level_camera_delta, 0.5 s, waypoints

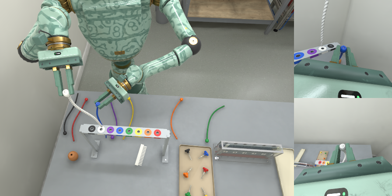R -240 487 312, 15 51 -84, -98 -1 -18, 18. L -208 737 407, -75 14 -64, -65 0 76, 18. Base. Camera 1109, 0 86 51, 100 0 0

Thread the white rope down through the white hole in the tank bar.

R498503497500500500482 L500500500500500500482
